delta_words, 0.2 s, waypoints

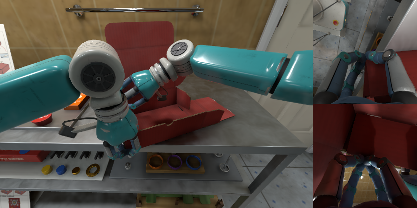R -109 208 310, -83 53 -16, -9 -42 -90, 7, tips 0 -11 121, 4 0 122, 0 9 124, -7 0 125. L -76 278 202, 4 100 6, -89 1 45, 3, tips 0 10 121, 4 0 119, 0 -7 119, -25 0 121. Base. Head 0 34. Camera 1056, 0 56 83, 100 0 0

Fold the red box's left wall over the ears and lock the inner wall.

R down 6 tipaway 0 close 7t500520485i473500474m500468472r535500468 L right 1 tipaway 0 open 1t500502500i502500500m500498500r498500500 B500500500 E499500
